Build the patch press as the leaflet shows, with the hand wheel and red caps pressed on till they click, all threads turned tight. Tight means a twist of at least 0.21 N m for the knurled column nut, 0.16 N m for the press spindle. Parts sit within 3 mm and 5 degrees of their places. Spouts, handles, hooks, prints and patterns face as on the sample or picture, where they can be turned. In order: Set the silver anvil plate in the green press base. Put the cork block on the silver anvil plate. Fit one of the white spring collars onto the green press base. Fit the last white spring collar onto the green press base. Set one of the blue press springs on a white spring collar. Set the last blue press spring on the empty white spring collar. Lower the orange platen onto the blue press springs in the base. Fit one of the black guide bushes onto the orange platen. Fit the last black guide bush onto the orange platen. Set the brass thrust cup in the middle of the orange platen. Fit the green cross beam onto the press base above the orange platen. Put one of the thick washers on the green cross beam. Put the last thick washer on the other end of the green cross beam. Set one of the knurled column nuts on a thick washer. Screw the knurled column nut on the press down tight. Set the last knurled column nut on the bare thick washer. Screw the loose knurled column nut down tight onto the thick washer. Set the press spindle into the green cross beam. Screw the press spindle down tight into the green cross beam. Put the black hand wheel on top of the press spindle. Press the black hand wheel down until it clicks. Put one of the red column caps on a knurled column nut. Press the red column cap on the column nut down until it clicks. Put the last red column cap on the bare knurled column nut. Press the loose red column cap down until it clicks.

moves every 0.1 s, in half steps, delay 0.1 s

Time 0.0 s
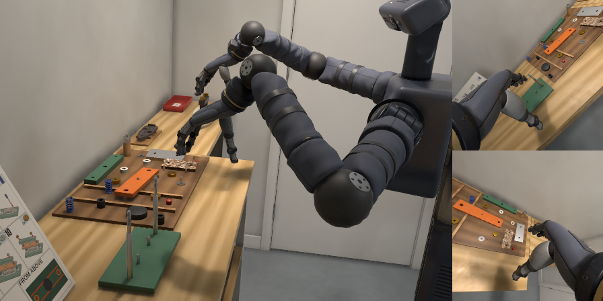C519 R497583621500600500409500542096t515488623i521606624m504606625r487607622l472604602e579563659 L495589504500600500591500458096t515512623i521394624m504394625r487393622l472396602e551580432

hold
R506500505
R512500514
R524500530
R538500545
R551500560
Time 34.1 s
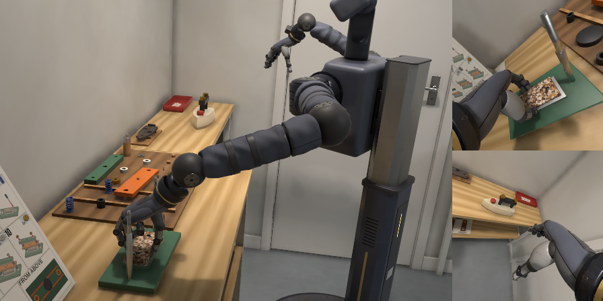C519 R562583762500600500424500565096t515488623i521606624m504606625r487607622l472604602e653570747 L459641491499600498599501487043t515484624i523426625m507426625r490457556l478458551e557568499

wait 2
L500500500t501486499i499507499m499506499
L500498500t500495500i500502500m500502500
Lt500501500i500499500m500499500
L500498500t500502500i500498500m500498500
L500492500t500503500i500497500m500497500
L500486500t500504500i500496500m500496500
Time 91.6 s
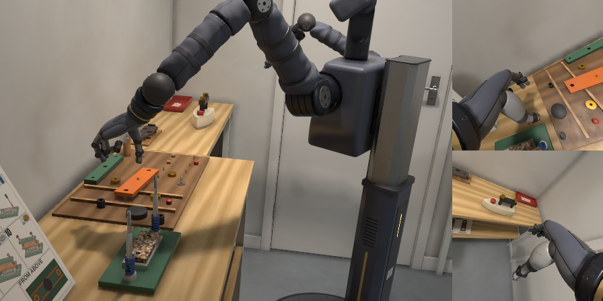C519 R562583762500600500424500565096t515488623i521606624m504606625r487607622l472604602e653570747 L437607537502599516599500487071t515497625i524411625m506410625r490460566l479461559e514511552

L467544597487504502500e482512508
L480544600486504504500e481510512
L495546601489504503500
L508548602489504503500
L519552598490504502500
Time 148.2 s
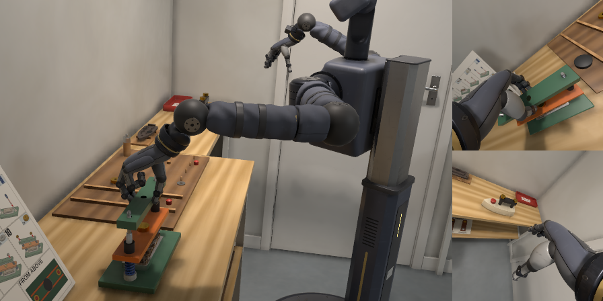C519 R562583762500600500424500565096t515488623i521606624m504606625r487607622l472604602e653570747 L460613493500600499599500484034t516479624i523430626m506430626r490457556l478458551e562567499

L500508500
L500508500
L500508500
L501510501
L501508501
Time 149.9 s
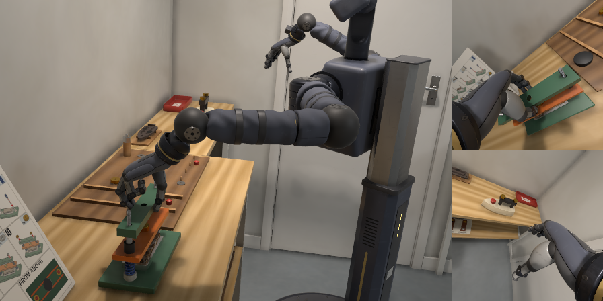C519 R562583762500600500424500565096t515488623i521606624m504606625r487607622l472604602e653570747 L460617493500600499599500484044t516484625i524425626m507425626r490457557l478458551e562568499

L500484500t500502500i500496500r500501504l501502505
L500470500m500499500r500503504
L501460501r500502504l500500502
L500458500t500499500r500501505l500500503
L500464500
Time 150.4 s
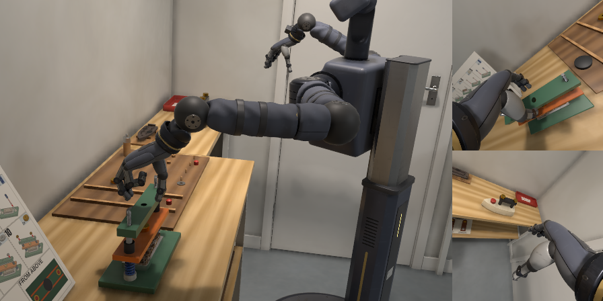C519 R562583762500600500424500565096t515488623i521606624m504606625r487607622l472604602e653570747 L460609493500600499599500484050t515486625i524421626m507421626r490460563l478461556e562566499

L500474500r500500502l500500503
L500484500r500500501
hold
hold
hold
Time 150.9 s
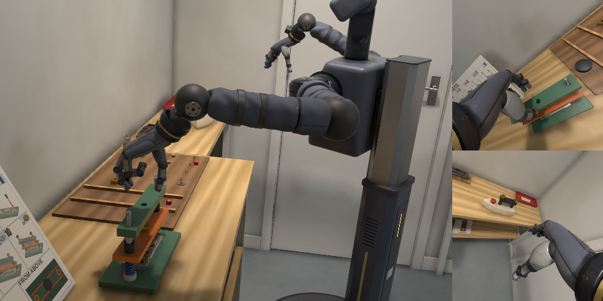C519 R562583762500600500424500565096t515488623i521606624m504606625r487607622l472604602e653570747 L460605493500600499599500484050t515486625i524421626m507421626r490460566l478461559e562564499

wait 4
Li500499500m500501499
Lt499506501i498492501m499511495
Lt499516501i495483500m498527480
Lt500523499i494478498m499532461
Lt501520498i494482497m501523457
Li496490497m501509470
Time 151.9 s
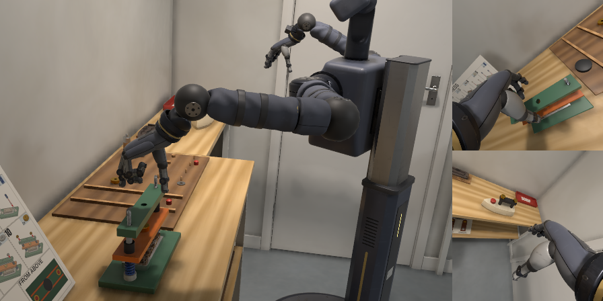C519 R562583762500600500424500565096t515488623i521606624m504606625r487607622l472604602e653570747 L460605493500600499599500484066t515507624i518398625m505455588r490460566l478461559e562564499

Lm501501488
Lm500500496
Lt500501500
hold
hold
L500492506t499492501i499507500
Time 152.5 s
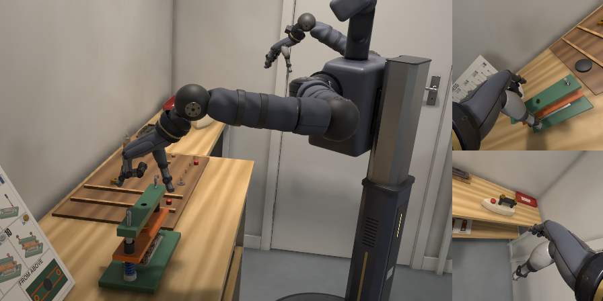C519 R562583762500600500424500565096t515488623i521606624m504606625r487607622l472604602e653570747 L460605493500600499599500484070t515512623i516399625m506456575r490460566l478461559e562564499

L502484515500502500500t499486501i499511500
L507486544500508500500t500486501
L511496572500512500500t500490501i500510491
L512510594500516500500i501512483
L513520606500518500500t500499497i501511483
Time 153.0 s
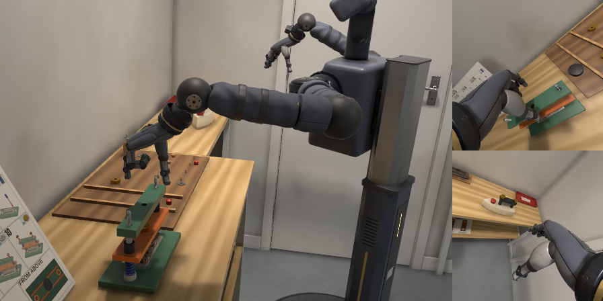C519 R562583762500600500424500565096t515488623i521606624m504606625r487607622l472604602e653570747 L462603504500600499598500478046t515496626i515415621m506456575r490460566l478461559e564563499

L514528607500518500500t500496493i501509490
L514530607501518499500t501491486i501503497
L516534605501520499500t501489484i501504500
L514536607503520500500t501489487e482506500
L513536606501518501500t499496499i500502500e473508500
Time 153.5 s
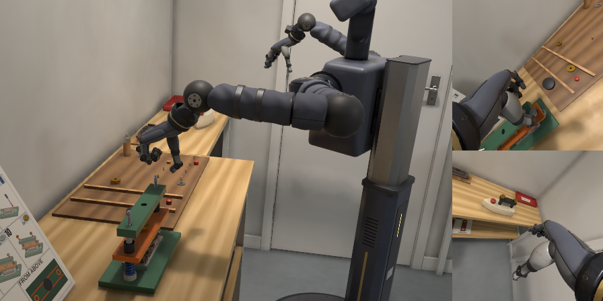C519 R562583762500600500424500565096t515488623i521606624m504606625r487607622l472604602e653570747 L466611533500600499592500461029t516485610i517426608m506456575r490460566l478461559e563563499

L514538604500518500500t499495500i501509497m500501497r500500498l501500499e467502500
L514542601500518500500t500498498i500502499m500501499r500500501l501500500e458502502
L513544603503516500500t501491495i501507498m500500498r500500498l501500499
L513542603503518500500t502485493i502510496m500500497r500500497l500500497
L514546601500518500500t501500500i499496502m500500501r500500501l500500501
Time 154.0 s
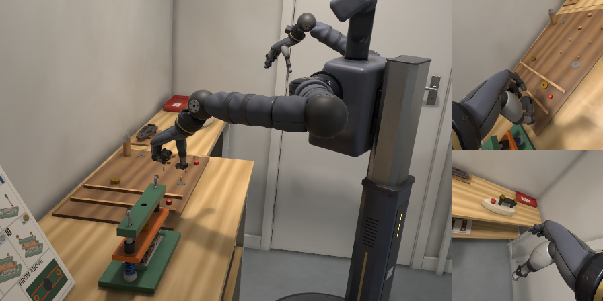C519 R562583762500600500424500565096t515488623i521606624m504606625r487607622l472604602e653570747 L469621558500600499585500448019t516478607i517431606m506457573r490460566l479461559e554563499

L514548601500516500500m500500502r500500502
L512550600501516499500r500500502l500500502e420522517
L512552594501516499500l500500501
L512552589501516501500i500499500
L511550572501514501500
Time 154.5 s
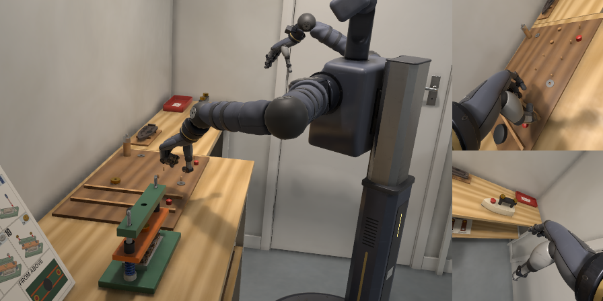C519 R562583762500600500424500565096t515488623i521606624m504606625r487607622l472604602e653570747 L473635588500600500575500434021t517478607i516428608m506456574r490460566l478461559e529568506

L509544553500510500500
L504534531
L502522515500502500500
L502512504
hold
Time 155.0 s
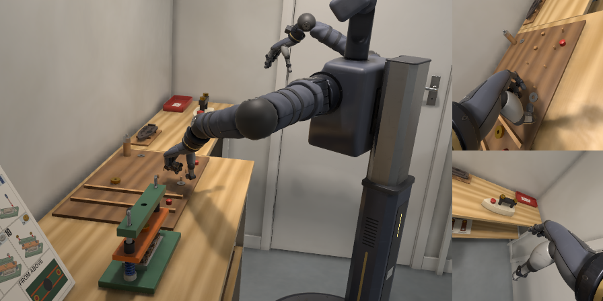C519 R562583762500600500424500565096t515488623i521606624m504606625r487607622l472604602e653570747 L474645598500600500571499429021t517478607i517427608m506456574r490460566l478461560e520570510

hold
L499498499
L499500499
L496508502
L495516503501500501500
L496522504
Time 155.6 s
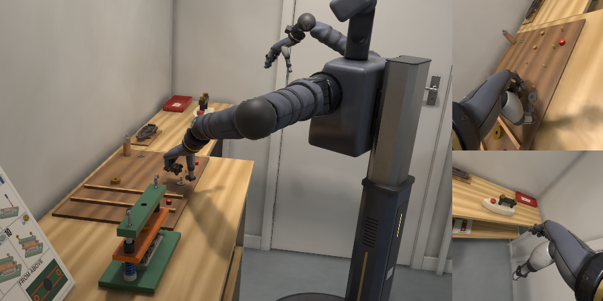C519 R562583762500600500424500565096t515488623i521606624m504606625r487607622l472604602e653570747 L474646598500600500571500429021t517478607i517427608m506456574r490460566l478461560e519570511

L497526503
L499522501
L500516500
hold
hold
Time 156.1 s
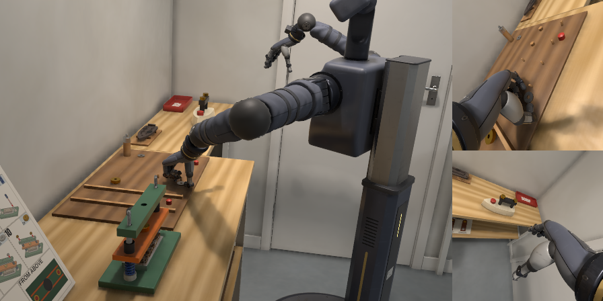C519 R562583762500600500424500565096t515488623i521606624m504606625r487607622l472604602e653570747 L473651599499600501571501429021t517478607i517428607m506456574r490460566l478461560e516571512

Lt499501500
hold
Lt500496500i500504500
Li501505500
hold
Lt501497500i501504500
Li500504500
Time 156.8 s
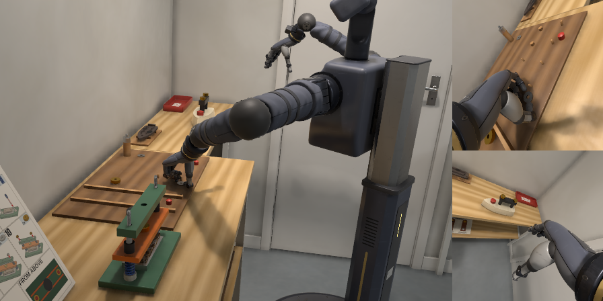C519 R562583762500600500424500565096t515488623i521606624m504606625r487607622l472604602e653570747 L473651599500600501571501429016t517475606i518432607m506456574r490460566l478461560e517571512

Li500504500
Lt500497500i500504500
Lt500497500i500504500
Lt500496500i500504500
Lt500499500i500501500
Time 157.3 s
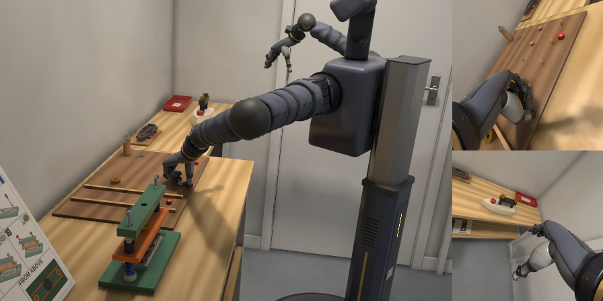C519 R562583762500600500424500565096t515488623i521606624m504606625r487607622l472604602e653570747 L473651599500600501571501429011t517472607i518436608m506457574r490460566l478461560e516571512

Lt500497499i500503499m500500497r500500498l501500498
Lr500500497
Lt501496498i501505498m500500497l501500497
Lm500500497r500500497
Lm500500497r500500497l500500498
L500498500m500500497l500500498
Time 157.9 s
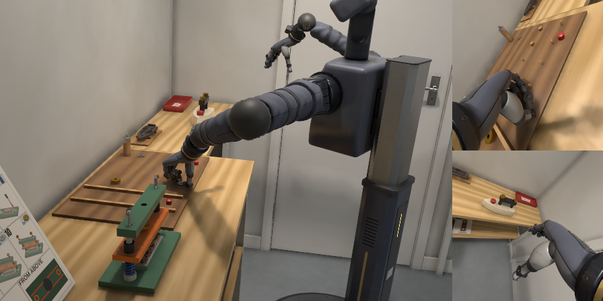C519 R562583762500600500424500565096t515488623i521606624m504606625r487607622l472604602e653570747 L473651599500600501571501429010t518472606i518436608m506457569r490460562l479461556e517571512

L500492500t499497499m500500497r500500497l500500498
L500486500
L500480500m500499498r500499498l500499498
L500474500
L498466496500498500500
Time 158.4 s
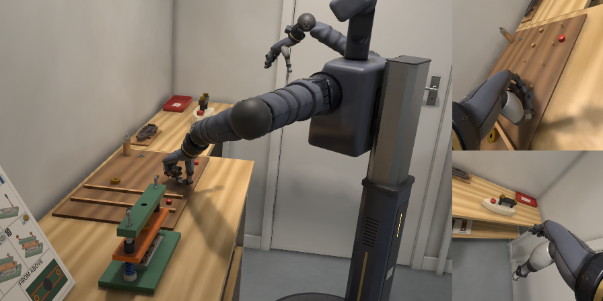C519 R562583762500600500424500565096t515488623i521606624m504606625r487607622l472604602e653570747 L473648599500600501571501429010t518471607i518437608m506456566r490460559l479460553e518570511

L498450482500494500500t500497498m500500499r500499499l500499499
L497434465500490500500e551492470
L496428442500486500500e568492469
L492430425501482499500e578488468
L490436413501476499500e582488472
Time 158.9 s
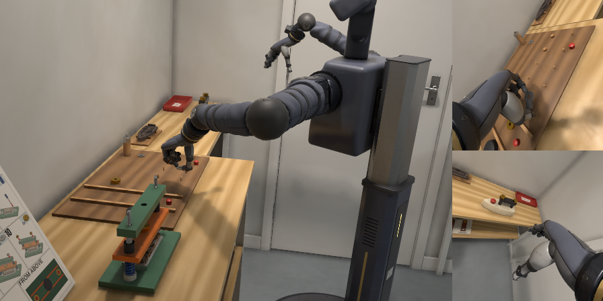C519 R562583762500600500424500565096t515488623i521606624m504606625r487607622l472604602e653570747 L472633589499600501577501436010t518471607i518437608m506456565r490459558l478459552e533568504

L487440407501474499500e581488476
L488452403501474499500e578492482
L488456403501474499500e571492486
L488458400501474499500e565496491
L488460400500474500500e555492496
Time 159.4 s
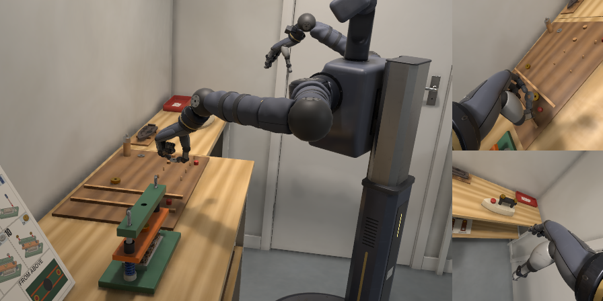C519 R562583762500600500424500565096t515488623i521606624m504606625r487607622l472604602e653570747 L469618564500600502590501456010t518471607i518437608m506456565r490459558l478459552e553565499

L487464397500472500500e551494497
L487466397501472499500e541496499
L487468397501472499500e535496500
L486472396500472500500e527500500
L486474396500472500500e521498500
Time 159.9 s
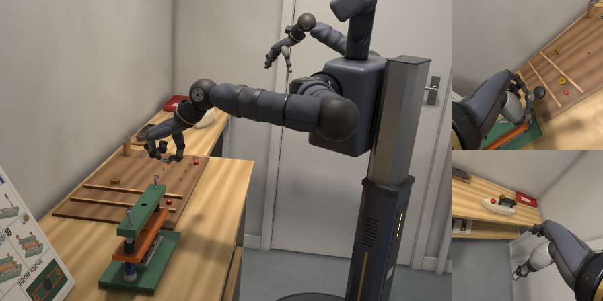C519 R562583762500600500424500565096t515488623i521606624m504606625r487607622l472604602e653570747 L466610539500600504597501478010t518471607i518437608m506456565r490459558l478459552e562564499

L486476396503472500500
L487478394501472499500
L486480393500472500500
L486482393500472500500
L487486392501470501500
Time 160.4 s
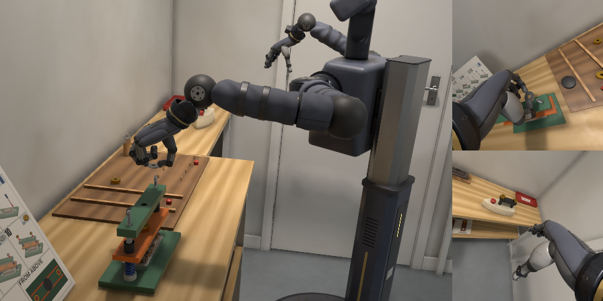C519 R562583762500600500424500565096t515488623i521606624m504606625r487607622l472604602e653570747 L462603508499600506600500506010t518471607i518437608m506456565r490459558l478459552e565563499

L489492393501470501500
L487496394500470500500
L487502397500472500500
L488510403499474501500
L490522421499478501500
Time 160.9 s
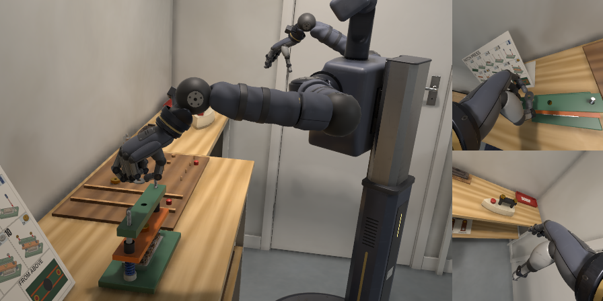C519 R562583762500600500424500565096t515488623i521606624m504606625r487607622l472604602e653570747 L458602480497600507595500533010t518471607i518437608m506456565r490459558l478459552e560562499

L493530442499484501500
L496528469
L498520487500498500500
L500510497500498500500
hold
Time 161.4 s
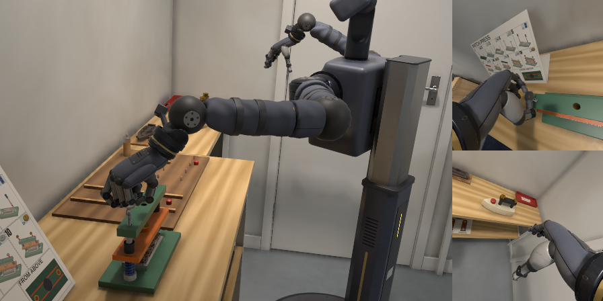C519 R562583762500600500424500565096t515488623i521606624m504606625r487607622l472604602e653570747 L457608469496600507591500542010t518471607i518437608m506456565r490459558l478459552e557565499

L501500501
hold
hold
L499502501
L499504501499500499500
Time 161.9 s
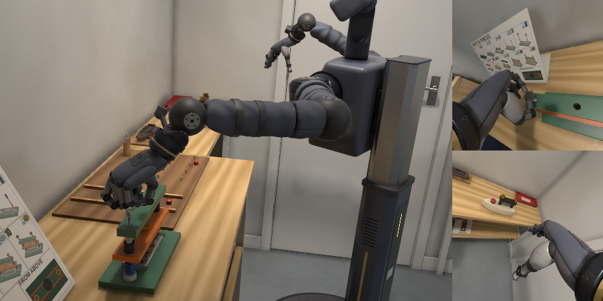C519 R562583762500600500424500565096t515488623i521606624m504606625r487607622l472604602e653570747 L457608469496600506591501542010t518471607i518437608m506456565r490459558l478459552e557565499

L500506500
L500506500497500500500
L501506499
L503504497
L500502500
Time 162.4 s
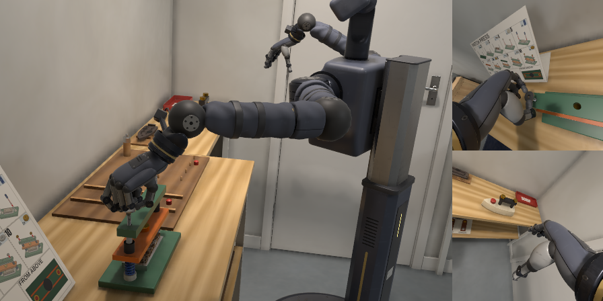C519 R562583762500600500424500565096t515488623i521606624m504606625r487607622l472604602e653570747 L457610468496600505591501542010t518471607i518437608m506456565r490459558l478459552e558565499

L497500503
L499500504
L504500501
L503502497
L498502496
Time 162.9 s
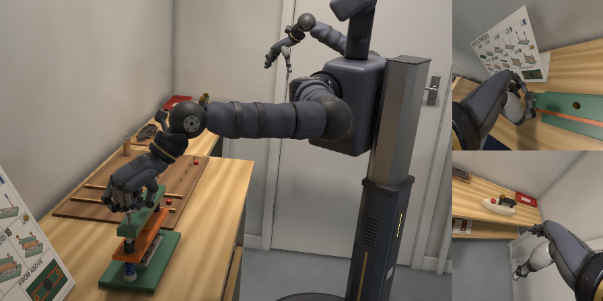C519 R562583762500600500424500565096t515488623i521606624m504606625r487607622l472604602e653570747 L457610469496600505591501542010t518471607i518437608m506456565r490459558l478459552e558565499

L496502502
hold
L501500501
L504500498
L501500499
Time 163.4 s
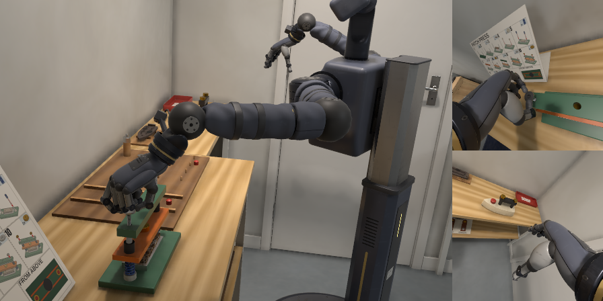C519 R562583762500600500424500565096t515488623i521606624m504606625r487607622l472604602e653570747 L457611469496600505591501542010t518471607i518436608m506456565r490459558l478459552e558565499

L497502500
L497504500
L501508501
L501514501
L501520501
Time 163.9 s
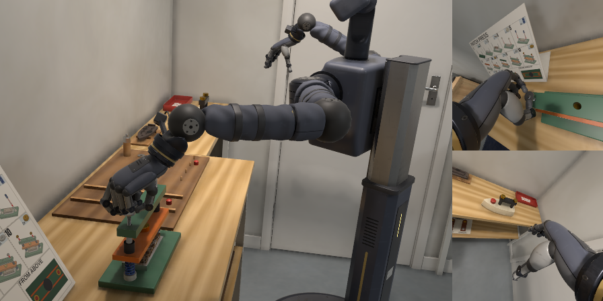C519 R562583762500600500424500565096t515488623i521606624m504606625r487607622l472604602e653570747 L457612469496600505591501542010t518471607i518436608m506456565r490459558l478459552e558566499

L500524500
L500524500
L500520500
L501514501
hold
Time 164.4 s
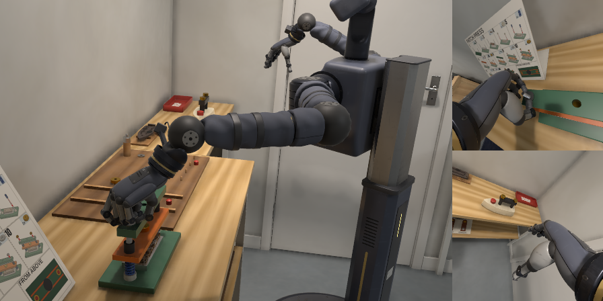C519 R562583762500600500424500565096t515488623i521606624m504606625r487607622l472604602e653570747 L457618469496600505591501542010t518471607i518436608m506456565r490459558l478459552e558567499

L500502500
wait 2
L500500500t499499499i500502499
Lt500501500i500501500
Lt500502500i500498500
L500496500t500503500i500497500
L500486500t500504500i500495500
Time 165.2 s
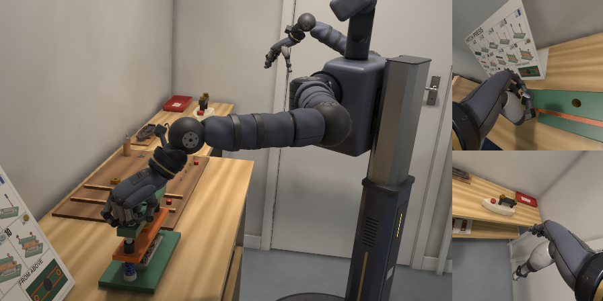C519 R562583762500600500424500565096t515488623i521606624m504606625r487607622l472604602e653570747 L457618469496600505591501542011t517472606i518435608m506456565r490459558l478459552e558567499

L500476500t499507501i499493500m500501504r500500502l500500502
L500464503t499505500m500500506l500500503
L496456507m500500506r500501506l500501503
L484464526500498500500m500500505l500500503
L471478550501496499500m500500504r500501504l500500502
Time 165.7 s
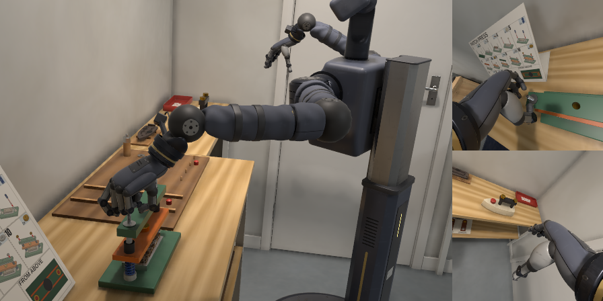C519 R562583762500600500424500565096t515488623i521606624m504606625r487607622l472604602e653570747 L456610470496600505590501543022t517479606i517428608m506456571r491459562l478460555e557564499

L457490575499494499500l500500502e475484504
L448498591499492499500r500500502l501502503
L446504602500492500500
L449506602500492500500l500500501
L453510603499492499500l500500501
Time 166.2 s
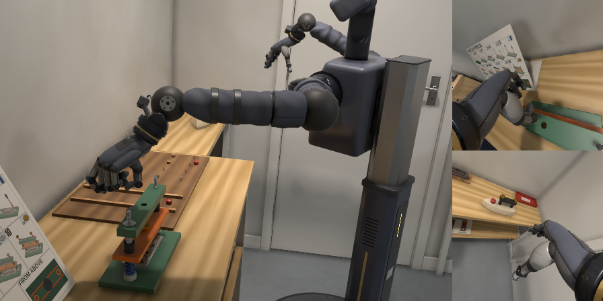C519 R562583762500600500424500565096t515488623i521606624m504606625r487607622l472604602e653570747 L445608489497600504588501548022t517479606i517428608m506456574r491460565l479461559e549560500

L455512604499492499500
L458514607500490500500
L460514607500490500500
L465514608500492500500e430520524
L468516608500492500500e431528526
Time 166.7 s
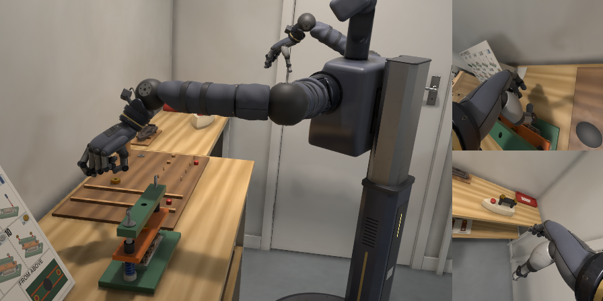C519 R562583762500600500424500565096t515488623i521606624m504606625r487607622l472604602e653570747 L433612520497600503583501555022t517479606i517428608m506456574r491460566l479461560e530561506

L470516608500490500500
L473516610500490500500
L478520612499492499500
L480520612499492499500
L485520610500492500500
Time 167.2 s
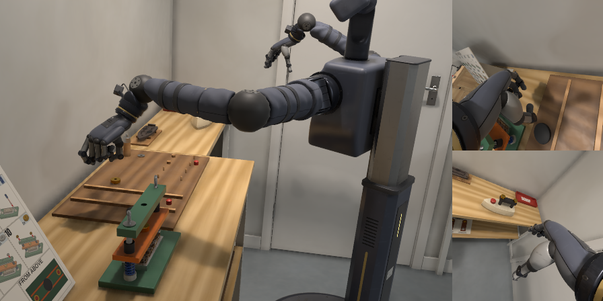C519 R562583762500600500424500565096t515488623i521606624m504606625r487607622l472604602e653570747 L426616550497600502579501562022t517479606i517428608m506456574r491460566l479461560e510569517

L487520610501490499500
L490520610500490497500
L493522612499492499500
L498522613500492500500
L500522613500492500500e449526583
